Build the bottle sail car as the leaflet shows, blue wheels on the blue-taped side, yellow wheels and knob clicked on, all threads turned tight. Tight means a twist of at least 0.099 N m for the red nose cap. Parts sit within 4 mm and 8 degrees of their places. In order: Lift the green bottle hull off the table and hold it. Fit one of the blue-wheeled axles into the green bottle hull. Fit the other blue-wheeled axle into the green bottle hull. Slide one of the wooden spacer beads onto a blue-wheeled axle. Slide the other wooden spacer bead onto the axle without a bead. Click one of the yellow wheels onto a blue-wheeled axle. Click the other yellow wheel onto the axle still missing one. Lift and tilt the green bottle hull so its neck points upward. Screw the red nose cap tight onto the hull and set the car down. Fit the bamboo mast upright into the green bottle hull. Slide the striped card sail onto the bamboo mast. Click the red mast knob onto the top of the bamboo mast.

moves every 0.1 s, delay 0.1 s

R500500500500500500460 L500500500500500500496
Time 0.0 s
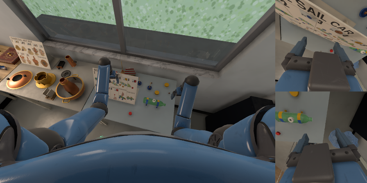C561 R583687339500600500600500503094e561652265 L447687374500600500600500503094e448639295

R502497504503499500460 L506499498499503501500
R504491510508497501460 L516498495498509502500
R506487514512495502460 L525497492498514502500
R508486516514494502460 L530497490497516503500
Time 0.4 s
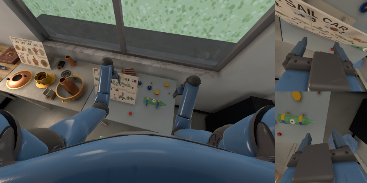C561 R584684341499600508600501506065e562652265 L452686373498600498600502494090e450639295

R509486516515494502500 L533497489497517503500
R508485517515494502500 L534497489496518503500
R507485517515494502500 L533497490496518503500
R507485517515494502500 L532497490497518503500
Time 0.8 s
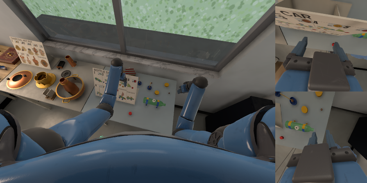C561 R587678349494595530599502516033e562652264 L466685368492600494594505467090e456639294

R507485517515494502500 L532497490497518503500
R507484516514494502500 L533497490498518503500
R506486514513494502500 L534497491499518503500
R505488512511496502500 L534497491499519503500
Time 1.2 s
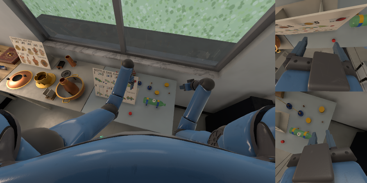C561 R590671356487587548597501525033e564652263 L480684364486599494581508442090e463639293

R503493507507498501500 L533497491498518503500
R501497503 L533498490498518503500
L532497491498518503500
L532497491497518503500
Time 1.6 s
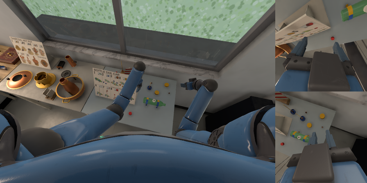C561 R591669359484582555596500528033e564652263 L495683360479598496561510422090e471638292

L533497491497518503500
L533497490497518504500
L533496490496518504500
L532497490495517504500
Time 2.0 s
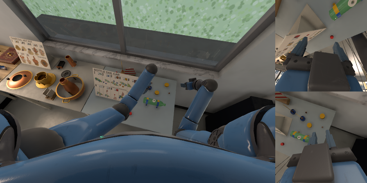C561 R591669359484582555596500528033e564652263 L510682356473596498537509407090e479635292

L532497491495517504500
L532496491495517505500
L532496491495517505500
L533497491495517504500
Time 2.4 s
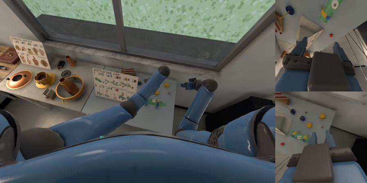C561 R591669359484582555596500528033e564652263 L524680352465594499511503401090e490628293

L533497491496517503500
L532496492497517503500
L527497493498515503500
L521498494498512502500
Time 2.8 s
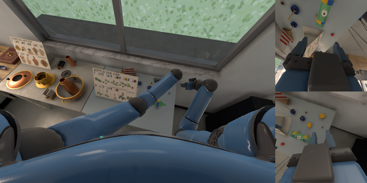C561 R591669359484582555596500528033e564652263 L538679349460592503485497401090e501619294

L513499496498507501500
hold
hold
hold
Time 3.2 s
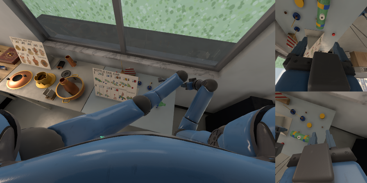C561 R591669359484582555596500528033e564652263 L543679348459591505476494403090e506614294

hold
hold
R501503499e500504500 L500503500e499505499
R500509499e500510500 L500509500e499511499
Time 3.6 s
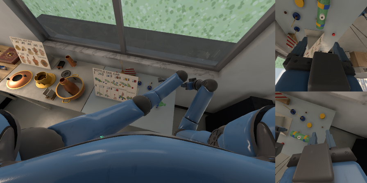C561 R591669359484582555596500528033e564652263 L543679348459591505477494403090e506614294

R500515500e500516500 L500515500e499517499
R500520501e500519500 L500520500e500520499
R500525500e500521499 L500525500e500520500
R500526500e499521498 L500526500e501520500
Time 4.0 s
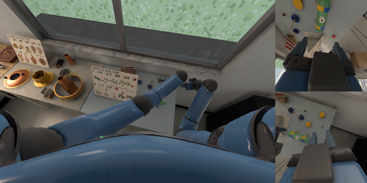C561 R591669359484582555596500528033e564651263 L543679348459591505477494403090e506613294

R500523500e500521499 L501523500e500521500
R500521500e500521500 L501521500e500522500
R500521499e500521500 L500521500e499523499
R500520500e500521500 L500520500e499523499
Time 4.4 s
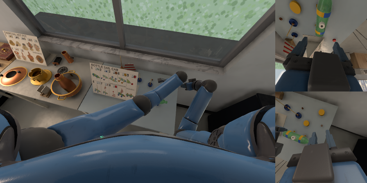C561 R591670359484582555596500528033e564651262 L543680348459591505477494403090e506613294

R499521500e500521500 L500521500e499522500
R499521500e500521500 L500521500e500522500
R500521500e500521500 L500521500e499522499
R500521500e500521500 L500521500e500522500
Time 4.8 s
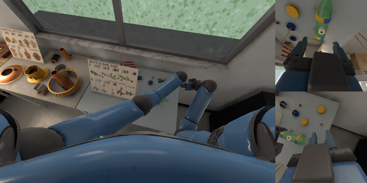C561 R591670359484582555596500528033e564651262 L543680348459591505477494403090e506613294

R500521499e500521500 L500521500e500522500
R500521499e500521500 L500521500e499522499
R500519500e501521501 L500518500e499523499
R500513500e502519503 L500513500e499523499
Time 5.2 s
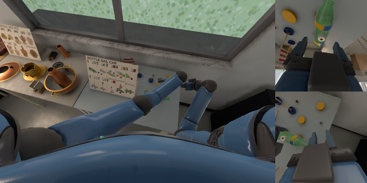C561 R591670359484582555596500528033e564651262 L543680348459591505477494403090e506613294

R500506500e501511502 L500507500e499514499
hold
hold
hold
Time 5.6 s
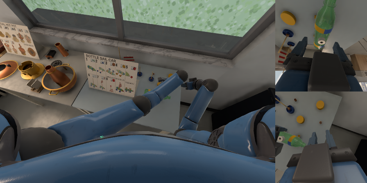C561 R591668359484582555596500528033e564652263 L543678348459591505477494403090e506615294

hold
hold
L496508500
L493516500
L491520501500501500500
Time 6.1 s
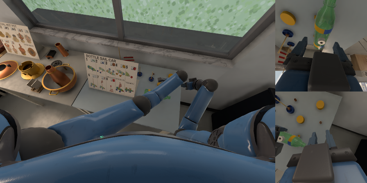C561 R591669359484582555596500528033e564652263 L542680348459591505477494403090e506615294

L491519501
L491519501
L492518501
L493516501
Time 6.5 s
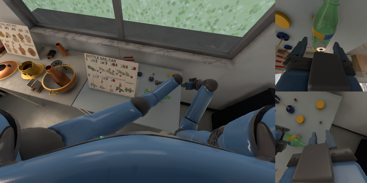C561 R591669359484582555596500528033e564652263 L538688348459591505476494403090e504617294

L495512501
L497506500
L499502500
hold
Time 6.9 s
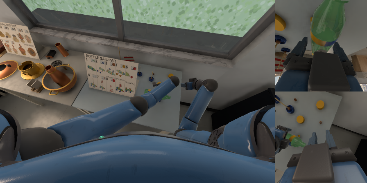C561 R591669359484582555596500528033e564652263 L536694349459591505476494403090e503617294

hold
L500499500500500500497
hold
L500500499
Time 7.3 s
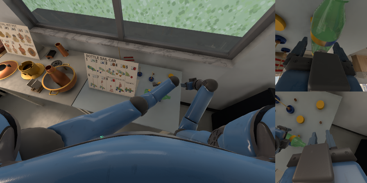C561 R591669359484582555596500528033e564652263 L536694349459591505476494403090e503617295

L500500499500500500497
hold
L500500500500500500497
hold
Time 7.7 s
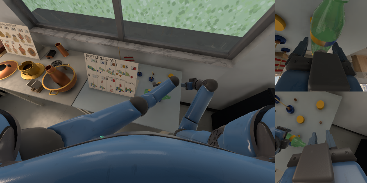C561 R591669359484582555596500528033e564652263 L536694348459591505476494403081e503617294

L500500500500500500497
hold
L500499500500500500497
hold
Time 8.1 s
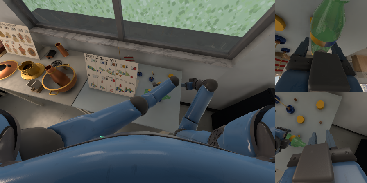C561 R591669359484582555596500528033e564652263 L536694348459591505476494403075e503617295

L500500500501500499497
hold
L499500499500500500497
L500499500
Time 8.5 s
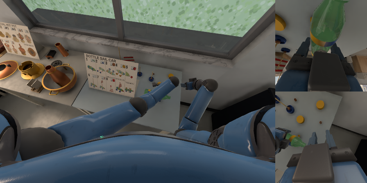C561 R591669359484582555596500528033e564652263 L536694348460591506476495403069e502619294

L500500500500500500497
hold
L500499500500500500497
L500499500
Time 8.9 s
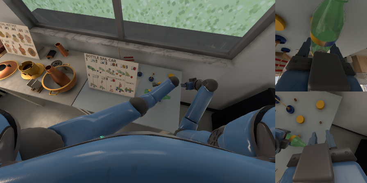C561 R591669359484582555596500528033e564652263 L536694348460591505476495403063e502618294

L500500500500500500497
hold
L500500500500500500497
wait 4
R490500505 L499490499
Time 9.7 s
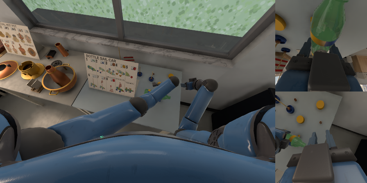C561 R591669359484582555596500528033e564652263 L536694349460591505476495403061e502618294

R480500510 L497481498501500500500
R476499511 L492482494504501498500
R476499512 L487487489506502497500
R476499512 L483490486507502497500
